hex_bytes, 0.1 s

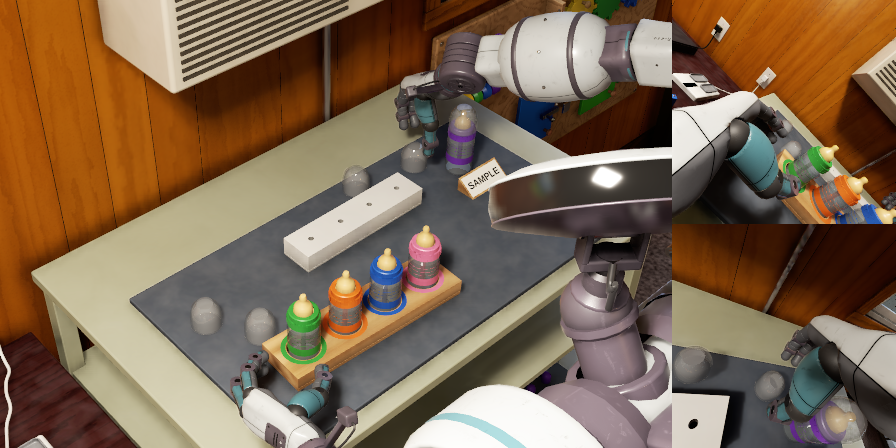R 167 1180 1625, 0 100 0, -36 0 93, 74, tips 21 11 153, 30 105 154, 6 105 155. L -57 1176 1029, 18 22 96, 98 -1 -19, 69, tips 21 -13 153, 30 -102 155, 6 -103 155. Base. Camera 1269, 1 66 76, 100 -1 0

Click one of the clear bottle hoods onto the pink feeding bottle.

8288368428008008007538008008008008008008007F28008008008008008008006AA800800800800800800800800800800800800
